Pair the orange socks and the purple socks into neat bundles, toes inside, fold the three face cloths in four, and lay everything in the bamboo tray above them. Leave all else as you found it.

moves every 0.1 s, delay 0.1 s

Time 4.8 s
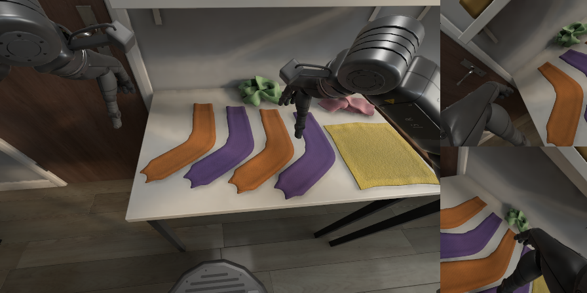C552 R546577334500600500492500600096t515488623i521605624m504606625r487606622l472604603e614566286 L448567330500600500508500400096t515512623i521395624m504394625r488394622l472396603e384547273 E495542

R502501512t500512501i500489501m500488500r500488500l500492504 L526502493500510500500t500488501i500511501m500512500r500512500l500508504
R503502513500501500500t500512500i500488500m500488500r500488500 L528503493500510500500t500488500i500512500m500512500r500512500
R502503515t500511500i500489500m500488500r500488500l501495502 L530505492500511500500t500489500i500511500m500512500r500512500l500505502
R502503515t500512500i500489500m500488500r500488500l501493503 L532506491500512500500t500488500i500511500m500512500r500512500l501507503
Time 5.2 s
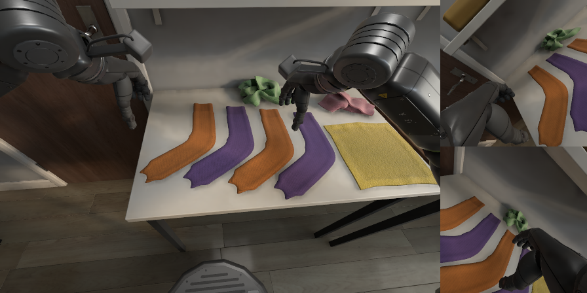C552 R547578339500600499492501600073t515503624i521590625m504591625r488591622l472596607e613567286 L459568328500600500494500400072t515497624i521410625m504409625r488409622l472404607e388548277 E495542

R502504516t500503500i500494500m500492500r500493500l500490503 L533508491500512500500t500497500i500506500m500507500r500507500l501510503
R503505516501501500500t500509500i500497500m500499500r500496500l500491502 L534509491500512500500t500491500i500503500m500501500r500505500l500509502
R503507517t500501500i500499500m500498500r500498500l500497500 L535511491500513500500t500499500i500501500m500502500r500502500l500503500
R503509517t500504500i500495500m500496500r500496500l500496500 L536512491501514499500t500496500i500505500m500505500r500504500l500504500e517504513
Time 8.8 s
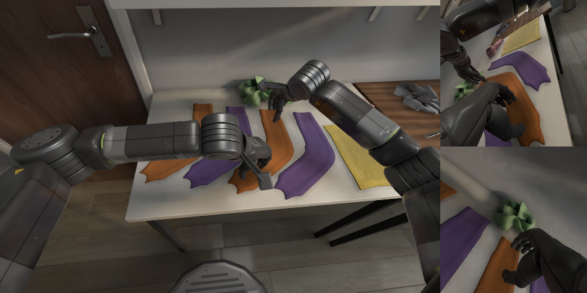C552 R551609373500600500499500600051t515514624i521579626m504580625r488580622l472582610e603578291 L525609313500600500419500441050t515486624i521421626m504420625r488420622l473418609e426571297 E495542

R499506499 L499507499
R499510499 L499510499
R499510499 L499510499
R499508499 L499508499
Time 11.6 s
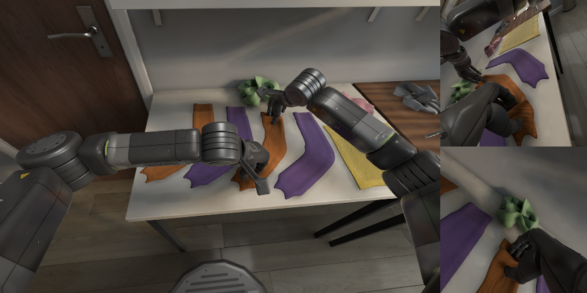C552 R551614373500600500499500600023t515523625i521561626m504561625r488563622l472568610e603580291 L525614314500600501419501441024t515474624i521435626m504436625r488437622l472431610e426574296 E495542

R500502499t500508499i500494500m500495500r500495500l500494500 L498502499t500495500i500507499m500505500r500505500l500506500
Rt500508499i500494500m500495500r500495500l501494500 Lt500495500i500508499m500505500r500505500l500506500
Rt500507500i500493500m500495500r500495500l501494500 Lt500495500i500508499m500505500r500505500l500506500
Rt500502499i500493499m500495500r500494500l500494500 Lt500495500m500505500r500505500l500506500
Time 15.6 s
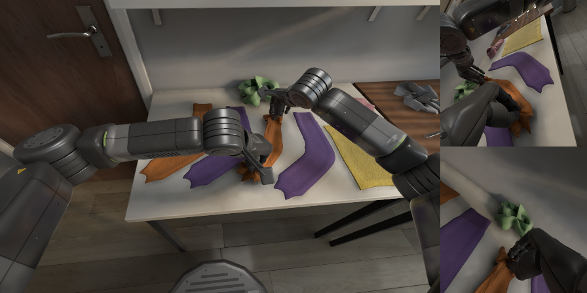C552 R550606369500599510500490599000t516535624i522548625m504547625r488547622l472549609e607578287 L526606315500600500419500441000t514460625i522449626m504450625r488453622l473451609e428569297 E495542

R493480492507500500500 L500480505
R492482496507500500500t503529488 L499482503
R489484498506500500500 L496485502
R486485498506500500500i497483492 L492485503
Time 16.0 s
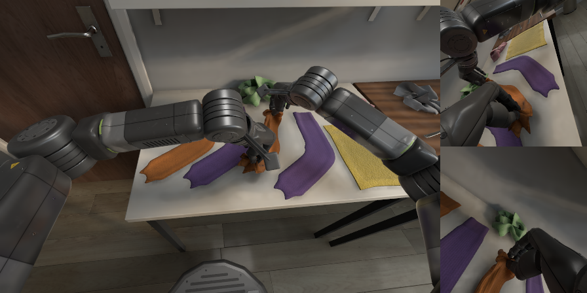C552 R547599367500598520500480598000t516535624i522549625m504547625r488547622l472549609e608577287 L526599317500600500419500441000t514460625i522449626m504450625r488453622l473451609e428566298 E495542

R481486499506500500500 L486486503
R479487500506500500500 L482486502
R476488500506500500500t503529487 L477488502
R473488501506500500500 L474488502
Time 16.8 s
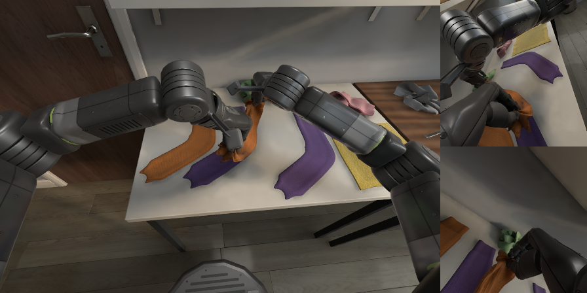C552 R528591369500594534500466594000t516535624i521549625m504547625r488547622l472549609e596578296 L508591320500600499419499441000t514460625i522449626m504450625r488453622l473451609e413561294 E495542

R468495503503500500500 L465496501
R470496502 L467497501
R472497502502500500500e480491512 L469497501
R476498503e485486511 L474498501
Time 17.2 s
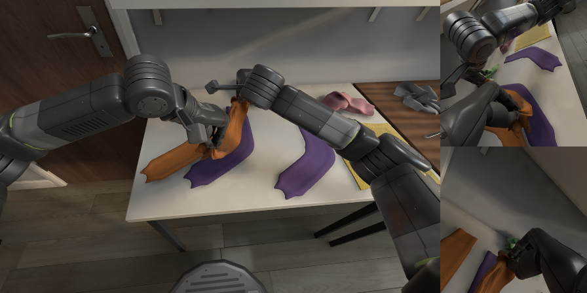C552 R516589371500593536500464593000t516535624i521549625m504547625r488547622l472549609e587577301 L495590321500600499419499441000t514460625i522449626m504450625r488453622l473451609e402562288 E495542

R486498502e491489507 L484498500
R494499500 L493499500
hold
hold
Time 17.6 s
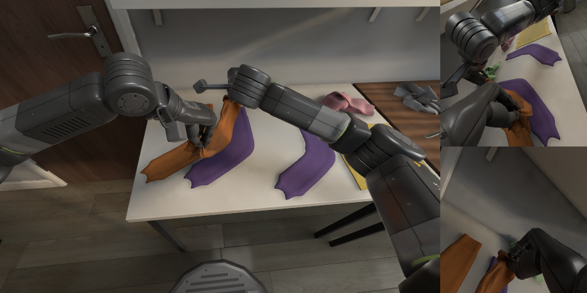C552 R512589372500593537500463593000t516535624i521549625m504547625r488547622l472549609e584574303 L491590321500600499419499441000t514460625i522449626m504450625r488453622l473451609e399562286 E495542

hold
hold
hold
R501499499 L501499499
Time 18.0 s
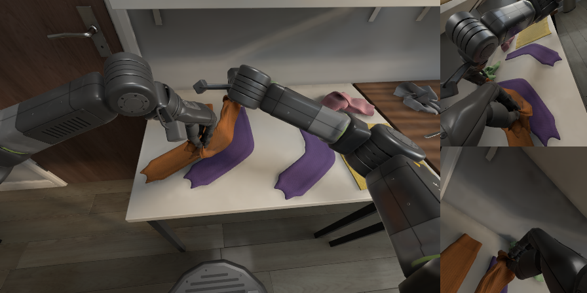C552 R512589371500593537500463593000t516535624i521549625m504547625r488547622l472549609e584574302 L491590321500600499419499441000t514460625i522449626m504450625r488453622l473451609e399562286 E495542

hold
R501500499
hold
hold
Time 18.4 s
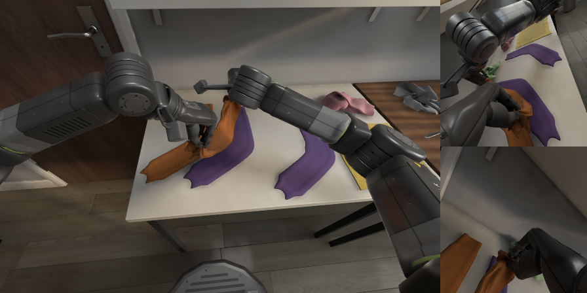C552 R513590371500593537500463593000t516535624i521549625m504547625r488547622l472549609e585574302 L491590321499600499419499441000t514460625i522449626m504450625r488453622l473451609e399562286 E495542

hold
R494499499499500500500 L495500500
R488500500498500500500e490492506 L489501500
R483501501496500500500e486487509 L483503501501500499500
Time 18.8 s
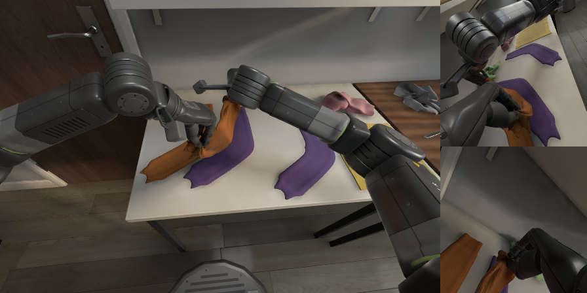C552 R511590371500593536500464593000t516535624i521549625m504547625r488547622l472549609e583573303 L489590321499600499419499441000t514460625i522449626m504450625r488453622l473451609e397562285 E495542

R481502502496500500500e483488509 L481504501
R480504503495500500500 L480505502
R479506503495499500500 L480506502
R480508502494500500500 L480508502
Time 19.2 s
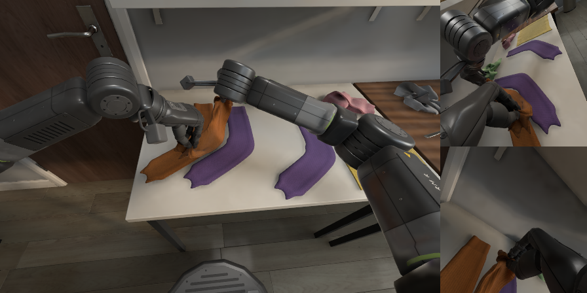C552 R503592373500596530500470596000t516535624i521549625m504547625r488547622l472549609e576570306 L482592322500600500419500441000t514460625i522449626m504450625r488453622l473451609e392563280 E495542

R480509502494500500500 L480509501
R481509502493500500500 L481510501
R483510502493500500500 L483512501
R484512502493500500500 L485514501
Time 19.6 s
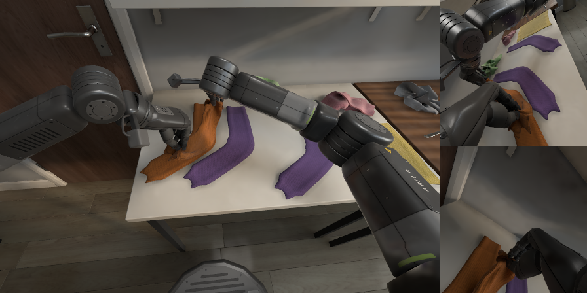C552 R496596373500598520500480598000t516535624i521549625m504547625r488547622l472549609e567570308 L474596323501600500419500441000t514460625i522449626m504450625r488453622l473451609e387566274 E495542

R486515502493500500500 L486515501
R487517502492500500500e484493503 L487516501
R489518502492500500500e486489503 L488517501e492504489
R491516502493500500500e487489503 L490518501
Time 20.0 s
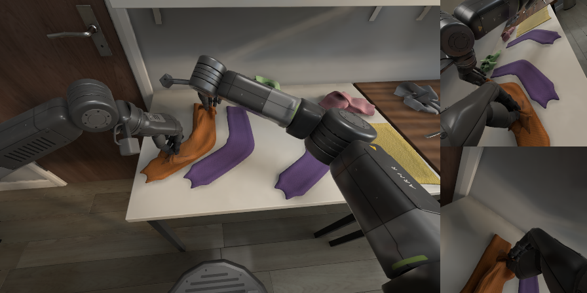C552 R490603374500600510500490600000t516535624i521549625m504547625r488547622l472549609e561567309 L469603324500600500419500441000t514460625i522449626m504450625r488453622l473451609e383568270 E495542

R492516501494500500500e487496501 L492517500
R494516501494500500500 L494517499
R495513501495500501500 L495514499
R498508500 L497508500
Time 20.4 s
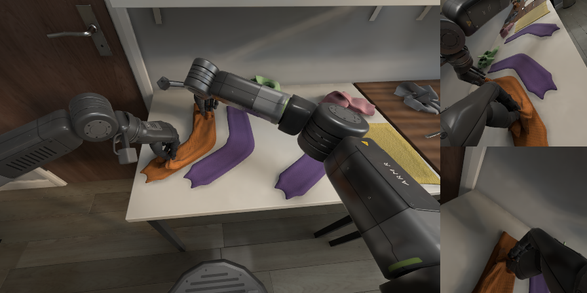C552 R487609375500600501500499600000t516535624i521549625m504547625r488547622l472549609e556567309 L466610324500600500419500441000t514460625i522449626m504450625r488453622l473451609e382570267 E495542

R500503499499500500500
hold
hold
hold
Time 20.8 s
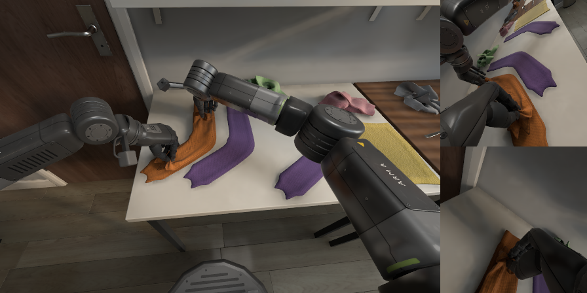C552 R487611375500600500500500600000t516535624i521549625m504547625r488547622l472549609e556567309 L465611324500600500419500441000t514460625i522449626m504450625r488453622l473451609e382571266 E495542

hold
hold
L502498500
hold
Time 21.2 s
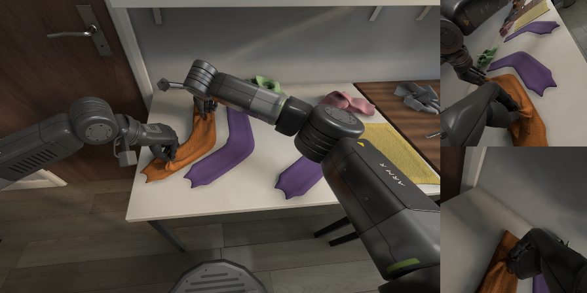C552 R487611375500600501500499600000t516535624i521549625m504547625r488547622l472549609e556567309 L465611324500600500419500441000t514460625i522449626m504450625r488453622l473451609e382571266 E495542

hold
L501499499
hold
hold
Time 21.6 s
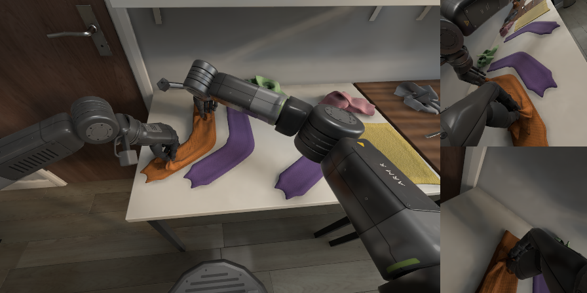C552 R487611374500600501500499600000t516535624i521549625m504547625r488547622l472549609e556567309 L465611324500600500419500441000t514460625i522449626m504450625r488453622l473451609e382571267 E495542

R502500499t502525490i498486494m501495497r499503500l499503501 L501501498t504474488i498516493m500506497r499497500l499497501
R502502500t501508497i500506501m500510501r499514502l497514502 L501502497t502494496i499497500m500492500r499486502l497489502
R503503500499500500500t499487500i500524501m500524501r498530502l499526502 L501503497t501519500i501480500m500476501r498470502l498477502
R503503500t499479500i499527501m500525500r499527500l501527500 L501502497501500501500t502525501i503476500m501475500r499473500l501475500
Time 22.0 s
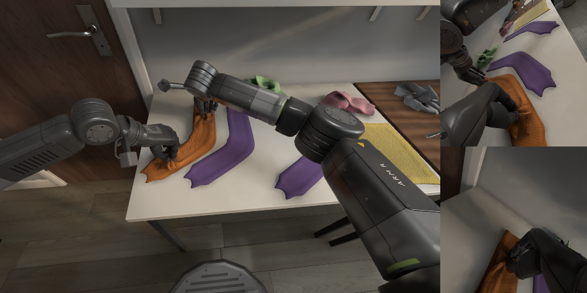C552 R487611375501600500500500600006t516536623i522555627m504557626r486561624l469562611e556567309 L465612324500600500419500441004t514461623i520443626m504441626r486439624l470440611e382571266 E495542

R502501500t499476501i499526498m500518499r501517498 L501502497t501529500i501479499m500481499r501483498l502481499
R502501501500500501500t500487500i499514498m500513499r502507498l502509498 L501501497t500514500i500487499m500491499r502493498
Ri499506499m500507500l501504499 L500500497i500495500r501496499l501494499
R501499501i500501500 L500499497i500498500
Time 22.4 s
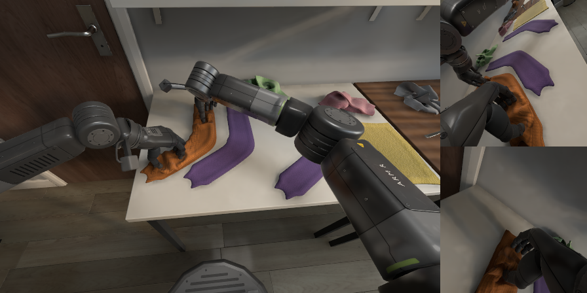C552 R488612375500600499500501600050t515514624i521580625m504578625r487579622l472581609e556568309 L465612323500600501419500441050t515486624i521421626m504422625r487421622l472420610e381571266 E495542

R501498501r500501500 L500499497t500499500r500499500
R501498502 L500499497
R501499502t500501501 L499499497
R501499502 L498499497
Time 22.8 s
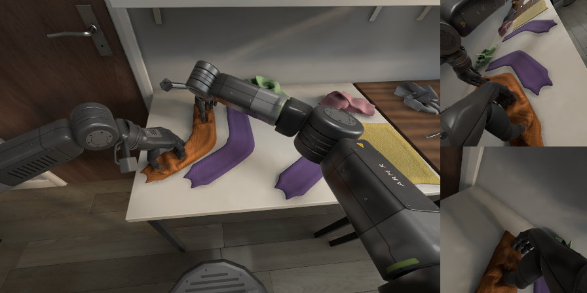C552 R488612376500600499500501600051t515513624i521580625m504579625r488580622l472582609e555568309 L465612322500600501419500441050t515486624i521421626m504421625r487420622l473418609e381571265 E495542

R501499502 L498499497
R501499503 L498499497
R501499503 L498499497
R501499503 L497499497
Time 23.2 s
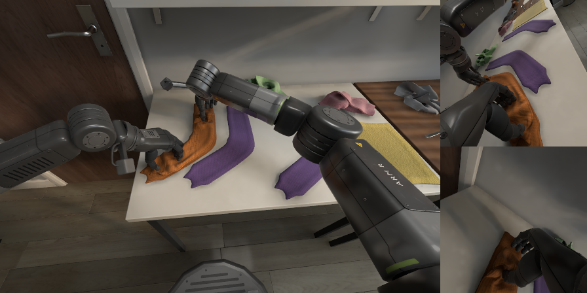C552 R488612377500600499500501600051t515514625i521580625m504579625r488580622l472582609e555567309 L464613321500600501419500441050t515486624i521421626m504421625r487420622l473418609e380571264 E495542

R501498503 L497498497
R501498504 L497498497
R501498505 L496499497
R501499504 L496499497
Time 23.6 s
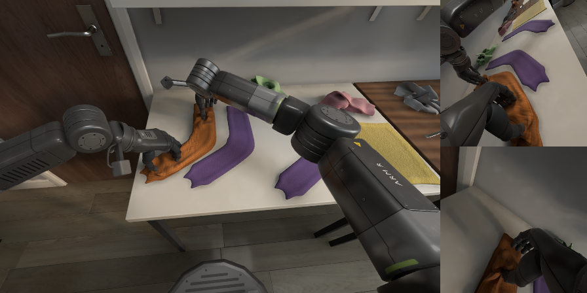C552 R488612379500600499500501600050t515514625i521580625m504579625r488580622l472582609e553567309 L462612320500600501419500441050t515486624i521421626m504421625r487420622l473418609e379571262 E495542

hold
hold
hold
hold
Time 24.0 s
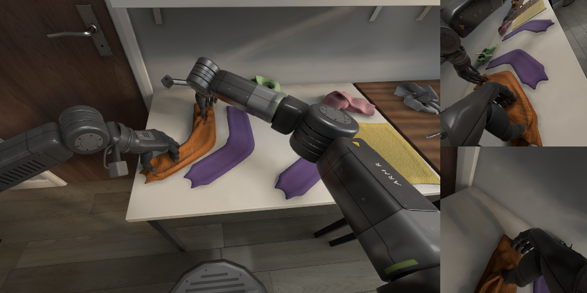C552 R488612380500600499500501600050t515514625i521580625m504579625r488580622l472582609e553567309 L461612320500600501419500441050t515486624i521421626m504421625r487420622l473418609e378570261 E495542

R501499500
hold
hold
hold
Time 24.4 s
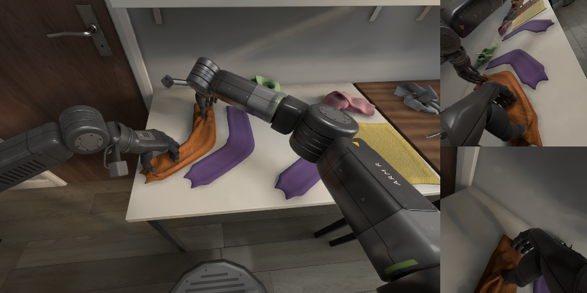C552 R488612380500600499500501600050t515514625i521580625m504579625r488580622l472582609e553567309 L461612320500600501419500441050t515486624i521421626m504421625r487420622l473418609e378570261 E495542

hold
R501489497502500500500 L501489499
R502479495504499500500 L502480499
R503474494505499500500 L504475499500499500500
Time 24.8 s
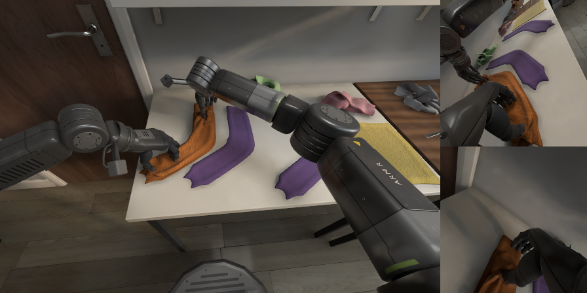C552 R488609379500600502499498600050t515514625i521580625m504579625r488580622l472582609e554565309 L462609320500600501419500441050t515486624i521421626m504421625r487420622l473418609e378569262 E495542

R506478494504500500500 L506478499499499500500
R508485494 L508484499
R511490495502500500500 L510489499
R515492494 L515492497
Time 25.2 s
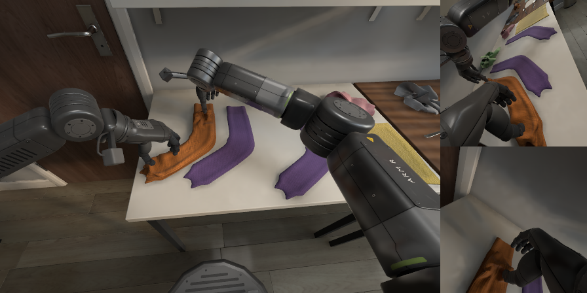C552 R490603378500600506499494600050t515514625i521580625m504579625r488580622l472582609e559563310 L464603320500600500420500440050t515486624i521421626m504421625r487420622l473418609e380567265 E495542

R520492494501500500500 L521493497
R526492493 L527493496e514497518
R532493493501500500500 L532493496
R537494492e535504494 L537493495
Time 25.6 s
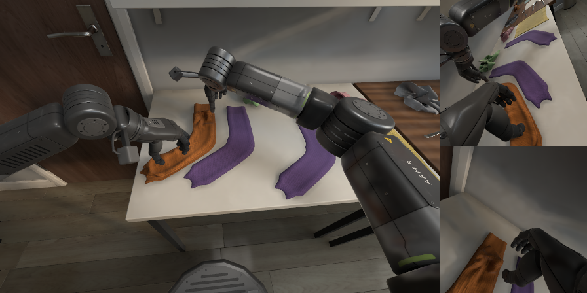C552 R499600376500600508499492600050t515514625i521580625m504579625r488580622l472582609e569563309 L473600319500600500420500440050t515486624i521421626m504421625r487420622l473418609e385567272 E495542

R541495492 L541495494
R545495492500500500500 L545495494
R549494492 L548494494
R552496491 L551495493
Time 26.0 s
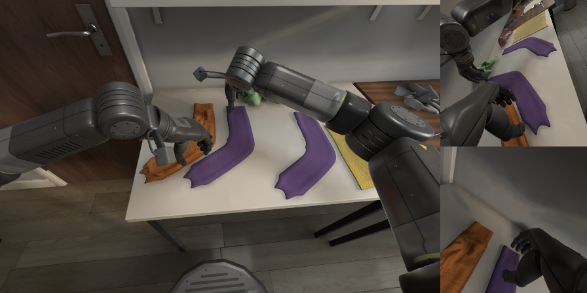C552 R516598373500600508499492600050t515514625i521580625m504579625r488580622l472582609e585563304 L490598317500600499420499440050t515486624i521421626m504421625r487420622l473418609e397567283 E495542

R553496492500500500500 L553496492e543497528
R552497493 L553497492
R551497493 L552497493
R550498494 L550498493
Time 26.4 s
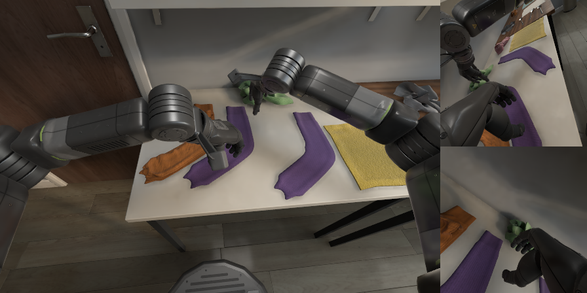C552 R536598370500600509499491600050t515514625i521580625m504579625r488580622l472582609e601563296 L511598314499600499420499440050t515486624i521421626m504421625r487420622l473418609e414566293 E495542

R548498495 L547498494
R543498495 L543498494
R540499496 L540499494
R537502497 L537502494
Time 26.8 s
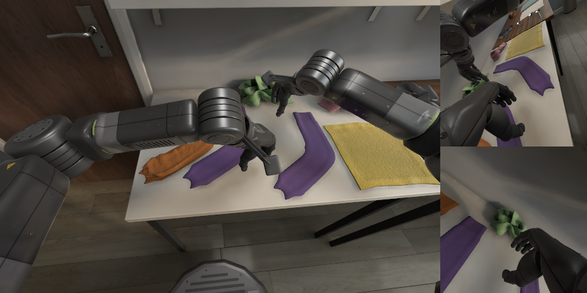C552 R554598369500600509499491600050t515514625i521580625m504579625r488580622l472582609e613562287 L528598312499600499420499440050t515486624i521421626m504421625r487420622l473418609e431566299 E495542

R535505498499500500500 L535505495e533500504
R534509499498500500500 L533509496e530501502
R532511500498500500500 L531511496e528495502
R530513500497500500500 L529514495e525487503
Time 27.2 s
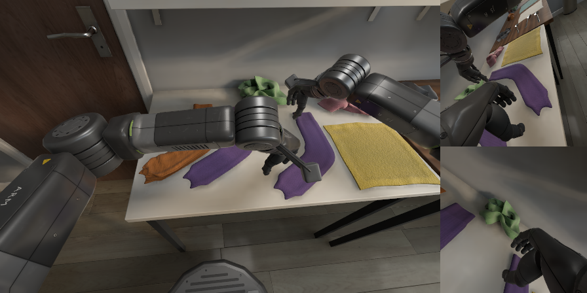C552 R568601369500600507499493600050t515514625i521580625m504579625r488580622l472582609e619562280 L542601311499600499420499440050t515486624i521421626m504421625r487420622l473418609e444566300 E495542

R528513500497500500500 L528514496e524481502
R526514501497500499500 L526514496e524489500
R524513501498500499500 L524513496e523500498
R522513501498500500500 L521513496e522507497
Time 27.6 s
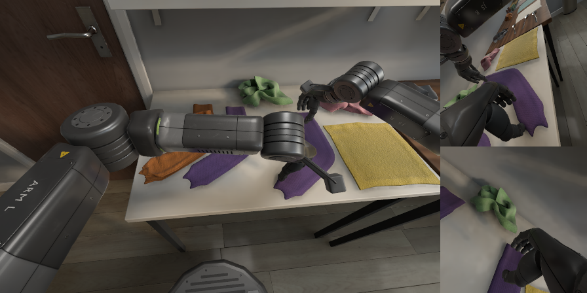C552 R579607369500600502499498600050t515514625i521580625m504579625r488580622l472582609e621563277 L552607310499600499420499440050t515486624i521421626m504421625r487420622l473418609e453561300 E495542

R519510501498500500500 L518511497
R511506500 L511506498
hold
hold
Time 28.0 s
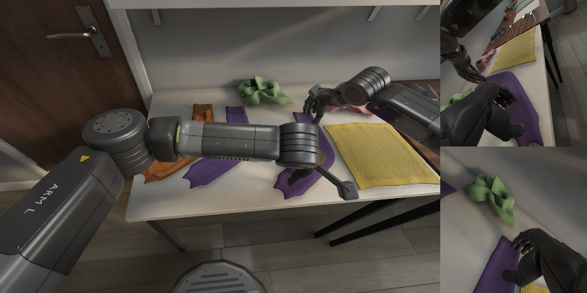C552 R584610369500600501499499600050t515514625i521580625m504579625r488580622l472582609e622563275 L557610309499600500420499440050t515486624i521421626m504421625r487420622l473418609e458563299 E495542

R499498499
hold
hold
hold
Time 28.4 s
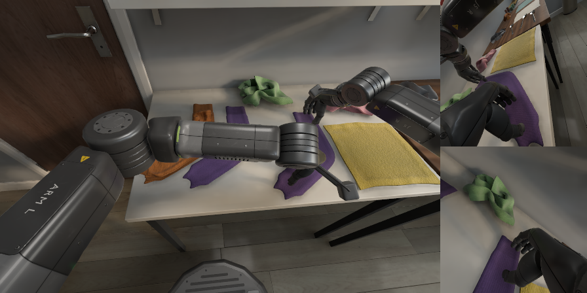C552 R584610369500600501499499600050t515514625i521580625m504579625r488580622l472582609e622563275 L557610309500600500420499440050t515486624i521421626m504421625r487420622l473418609e458563299 E495542

L498499499
hold
L498499499
hold
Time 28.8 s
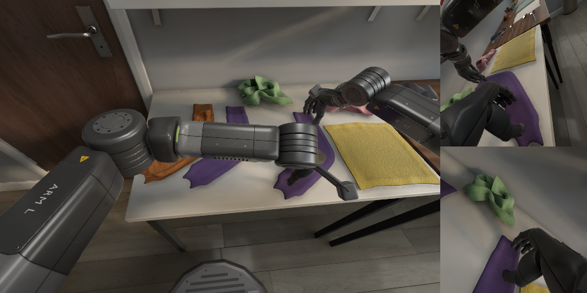C552 R584610369500600501499499600050t515514625i521580625m504579625r488580622l472582609e622563275 L557610309500600500420499440050t515486624i521421626m504421625r487420622l473418609e458563299 E495542

hold
R499501499 L499501499
R499506499 L499506499
R499509499 L499509499
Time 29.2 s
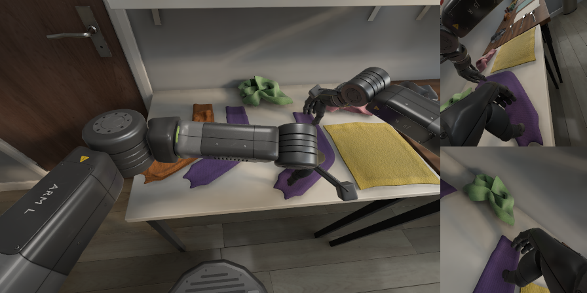C552 R584612369500600501499499600050t515514625i521580625m504579625r488580622l472582609e622564275 L557612309500600500420499440050t515486624i521421626m504421625r487420622l473418609e458564299 E495542

R499509499 L499509499
R499506499 L499506499
R499504499 L499504499
R500504499 L499504499
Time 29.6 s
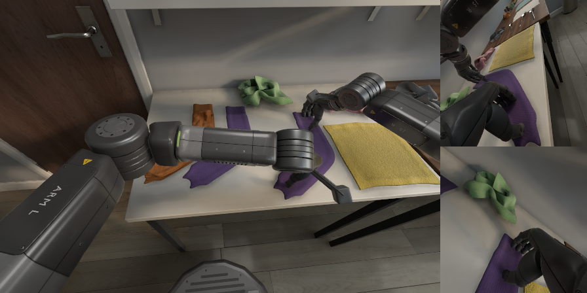C552 R584614370500600501499499600050t515514625i521580625m504579625r488580622l472582609e622565276 L557614309500600500420500440050t515486624i521421626m504421625r487420622l473418609e458566299 E495542

R500503499 L499503499
Rt500500499 L499502499
hold
R500502499t501500500 Li501500500m500499501
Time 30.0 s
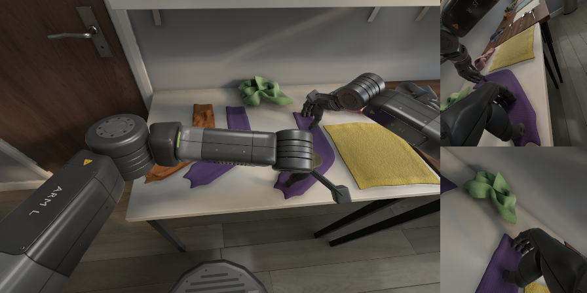C552 R584614370500600501499499600051t515514624i521580625m504579625r488580622l472582609e622565276 L557614310500600500420500440050t515486624i521421625m504421625r487420622l473418609e458566299 E495542

L499501499t501500500
Rm499501500
hold
hold
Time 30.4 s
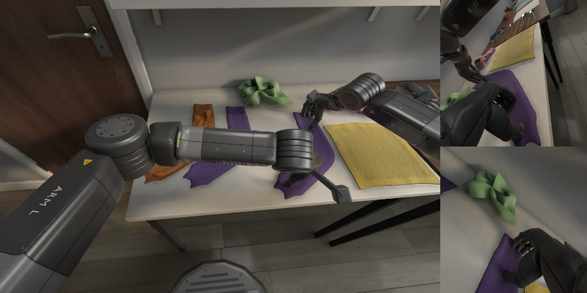C552 R584614370500600501499499600051t515514624i521579625m504579625r488580622l472582609e622565276 L557614310500600500420500440050t515486624i521421625m504421625r487420622l473418609e458566299 E495542

hold
R500502498t500505500i500495500m500496500r500495500l500496500 L500502499t500495500i500505500m500505500r500505500l500504500
R500501497 L501501500
R500501496i500495500m501495500r500495500l500496500 L501501500t500495500i500505500m500505500r500505500l500504500
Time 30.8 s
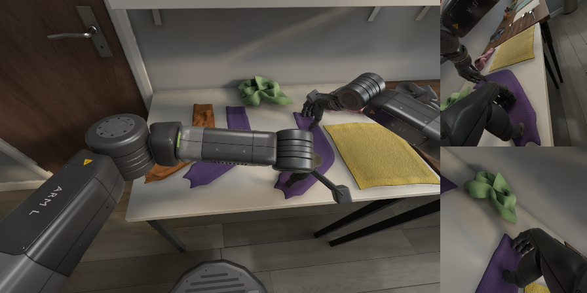C552 R584614369500600501499499600046t515516624i521576625m504577625r488576622l472579609e622565276 L558614310500600500420500440044t515483624i521424625m504424625r487424622l473421609e458566299 E495542

R499501496t500505500i500495500m500496500r500494500l500496500 L501501501t500496500i500505500m500505500r500506500l500504500
R499501496i500495500m500496500r500494500l500495500 L501501501t500496500i500505500m500505500r500506500l500504500
R499501496t500504500i500495500m500496500r500494500l500495500 L501501501t500496500i500505500m500505500r500506500l500504500
R500502495t500505500i500495500m500496500r500494500l500495500 L501501500t500496500i500505500m500505500r500506500l500504500
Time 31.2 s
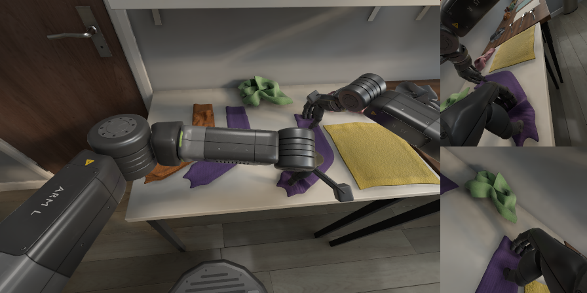C552 R584614368500600501499499600037t515519624i521571625m504572625r488569622l472573609e623564275 L559614310500600500420500440035t515479624i521429625m504430625r487430622l473426609e459566299 E495542

R500501495i500495500m500496500r500494500l500495500 L501501500t500496500i500505500m500505500r500506500l500505500
R500501496t500504500i500495500m500496500r500494500l500495500 L501501500t500495500i500505500m500505500r500506500l500505500
R499501496t500504500i500495500m500496500r500494500l501495500 L501501501t500495500i500505500m500505500r500506500l500505500
R499502496t500505500i500495500m500496500r500494500l501494500 L501501501t500495500i500505500m500505500r500506500l500505500
